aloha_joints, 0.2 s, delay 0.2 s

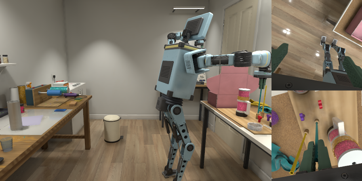R joints 118 77 -104 102 -87 90 -51, 413 -473 255, 0 0 -100, -96 26 0, 7. L joints -2 139 34 93 138 -96 28, 389 334 537, 0 0 -100, 0 -100 0, 110. Torso joints 499. Base. Camera -811 -1513 472, 24 95 -18, 97 -24 0
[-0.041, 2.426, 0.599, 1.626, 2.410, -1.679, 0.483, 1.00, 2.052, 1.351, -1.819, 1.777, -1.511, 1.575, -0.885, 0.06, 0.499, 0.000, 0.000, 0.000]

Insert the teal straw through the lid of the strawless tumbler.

[-0.041, 2.426, 0.599, 1.626, 2.410, -1.679, 0.483, 1.00, 2.162, 1.311, -1.697, 1.726, -1.435, 1.799, -0.880, 0.00, 0.499, 0.000, 0.000, 0.000]
